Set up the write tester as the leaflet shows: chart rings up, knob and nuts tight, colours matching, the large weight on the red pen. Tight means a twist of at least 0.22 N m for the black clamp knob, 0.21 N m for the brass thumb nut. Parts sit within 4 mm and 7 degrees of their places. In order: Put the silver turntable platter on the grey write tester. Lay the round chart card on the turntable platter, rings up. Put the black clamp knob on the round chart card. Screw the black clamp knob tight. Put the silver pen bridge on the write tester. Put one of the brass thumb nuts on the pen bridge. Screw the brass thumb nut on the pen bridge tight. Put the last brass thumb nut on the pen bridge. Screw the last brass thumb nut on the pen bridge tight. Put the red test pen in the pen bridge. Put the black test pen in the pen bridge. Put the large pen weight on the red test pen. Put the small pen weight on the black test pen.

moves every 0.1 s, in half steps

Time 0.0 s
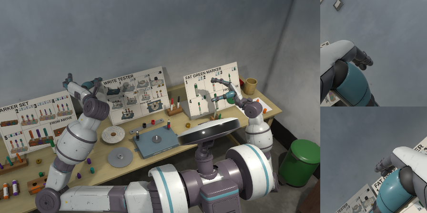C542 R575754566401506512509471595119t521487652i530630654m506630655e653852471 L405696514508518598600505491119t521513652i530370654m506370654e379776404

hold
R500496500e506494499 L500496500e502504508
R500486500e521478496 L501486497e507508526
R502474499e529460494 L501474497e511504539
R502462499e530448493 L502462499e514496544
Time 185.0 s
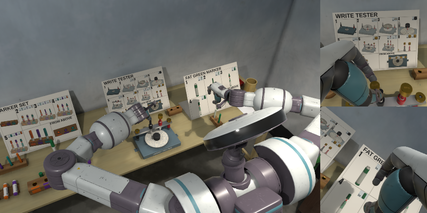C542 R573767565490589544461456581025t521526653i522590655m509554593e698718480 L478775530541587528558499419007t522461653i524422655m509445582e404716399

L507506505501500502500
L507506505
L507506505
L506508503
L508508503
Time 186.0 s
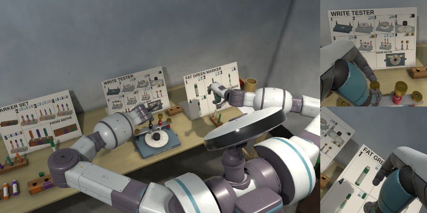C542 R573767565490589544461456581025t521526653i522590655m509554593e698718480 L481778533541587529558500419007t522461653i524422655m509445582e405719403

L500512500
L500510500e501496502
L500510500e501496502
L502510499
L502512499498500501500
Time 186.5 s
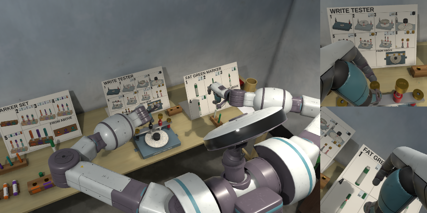C542 R573767565490589544461456581025t521526653i522590655m509554593e698718480 L481781532541587529558500419007t522461653i524422655m509445582e406719403

L500508500
hold
L500504500
Lt500494498i500506498
Lt500493498i500507498m500500499
L500504500t500494499i500506499
Lt500498500i500502500
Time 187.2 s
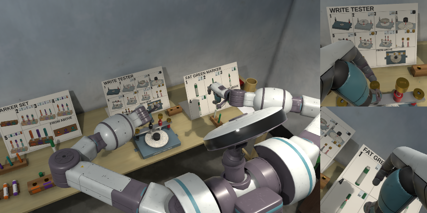C542 R573767565490589544461456581025t521526653i522590655m509554593e698718480 L481782532540587528558500419007t522461653i523422655m509445581e406719403

Lt500501500i500499500m500500501
Lm500500501
Lt500501500i500499500
Lt500501500i500499500
Lt500503500i500497500
Lt500507500i499494500m500500502
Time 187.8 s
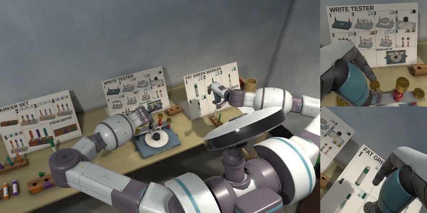C542 R573767565490589544461456581025t521526653i522590655m509554593e698718480 L481782532540587528558499419011t522464653i523419655m509445582e406720403

Lt500508500i499492500m500501506
Lm500501506
Lt499503500m500500506
Lm500501504
Lm500500503
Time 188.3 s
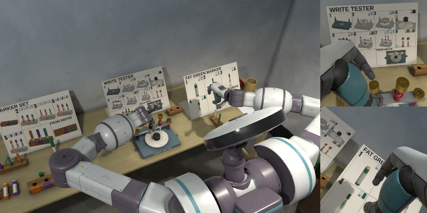C542 R573767565490589544461456581025t521526653i522590655m509554593e698718480 L481782532540587528558499419021t521471653i522412655m509447590e406720403

L500492500i500501500m500500503
L500480500
L500458500
L496442497501500502500
L477440483502500512500e490460481
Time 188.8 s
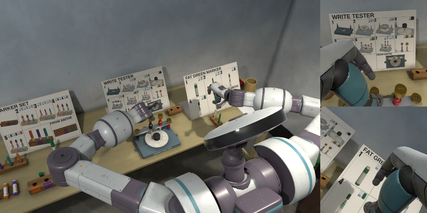C542 R573767565490589544461456581025t521526653i522590655m509554593e698718480 L481773532539587529558501419021t521471653i522413655m509446593e405717403

R500500500 L457452466504500525500e484460465
L443466455506500533500e480468454
L438478451507502535500e480478449
L435486448506502537500e481482447
L434488447506502537500e480486440
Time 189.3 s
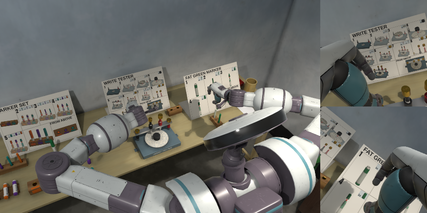C542 R573767565490589544461456581025t521526653i522590655m509554593e698718480 L464766520513593534554522419021t521471653i522413655m509446593e401709391

L430488444505504536500e480488431
L423496439504504534500e480494423
L418496439504506534500e481494415
L417502437502508530500
L418506439501508527500
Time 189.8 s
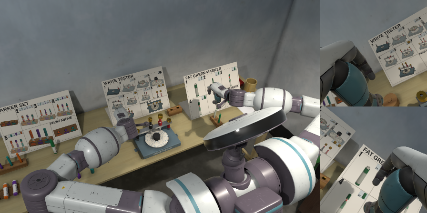C542 R573767565490589544461456581025t521526653i522590655m509554593e698718480 L444765505488592538540539417021t521471653i522413655m509446593e396708371

L419508441499508523500
L429510447499508519500e495502412
L441510456498508514500e499498428
L460506471499506512500
L475508482
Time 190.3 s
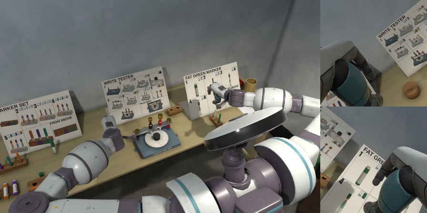C542 R573768565490589544461456581025t521526653i522590655m509554593e698718480 L428767494477589538529544415021t521471653i522413655m509446593e394709351

L487500493499500503500
hold
hold
hold
hold
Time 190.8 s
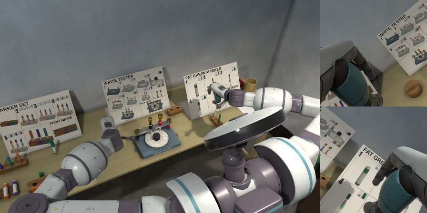C542 R573767565490589544461456581025t521526653i522590655m509554593e698718480 L427767494477590538529544415021t521471653i522413655m509446593e394709349

hold
hold
hold
hold
hold
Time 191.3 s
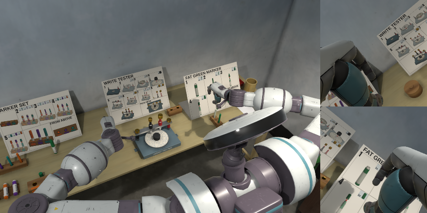C542 R573767565490589544461456581025t521526653i522590655m509554593e698718480 L427767494477590538529544415021t521471653i522413655m509446593e394709349

done
